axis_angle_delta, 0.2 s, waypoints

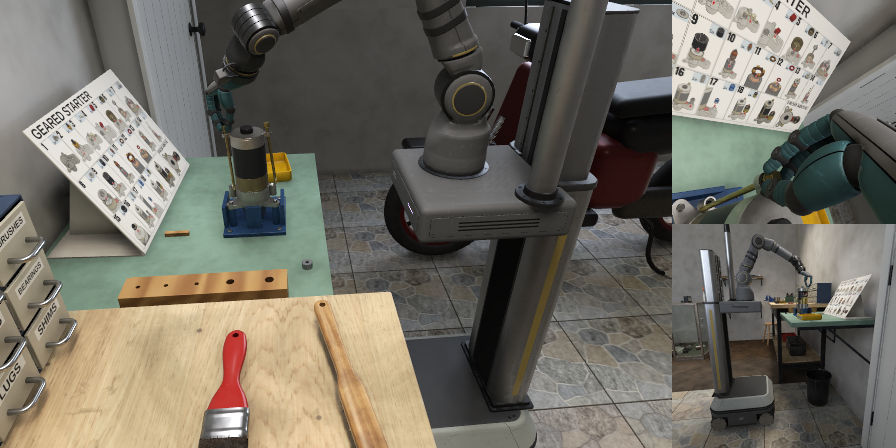R 536 1 1045, -1 0 -100, 69 -72 -1, 2, tips 13 31 104, 20 46 105, 5 46 104. Base. Camera 406 919 1379, -8 -84 -53, -100 10 0

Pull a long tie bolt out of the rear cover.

position: 0.0 0.0 0.1; rotation: 0.02 -0.02 1.00 30.0; gripper: 0.0; thumb: 0.1 1.3 -0.5; index: -0.2 -0.6 -0.2; middle: 0.0 -0.5 -0.2
base: 0.0 0.0 0.0
